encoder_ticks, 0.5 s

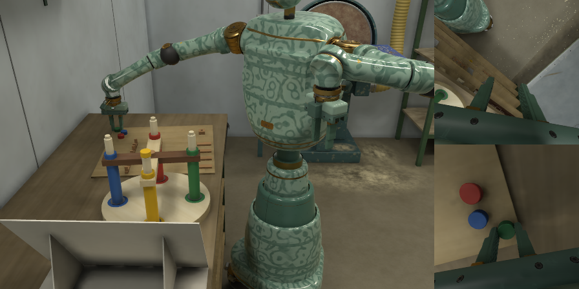R joints 64 63 -85 38 122 -77 -49, 415 -658 25, 1 0 -100, 68 -73 1, 28. L joints 101 76 -83 118 142 -127 -111, 378 372 295, -1 1 -100, 31 95 1, 44. Torso joints 391. Base. Camera 1241 871 769, -62 -65 -45, -72 70 -2
2777,2769,1077,2482,3434,1175,1486,28,3195,2915,1104,3387,3667,604,790,44,391,0,0,2048

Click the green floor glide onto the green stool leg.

2801,2803,1078,2538,3421,1151,1524,0,3195,2915,1104,3387,3667,604,790,45,391,0,0,2048
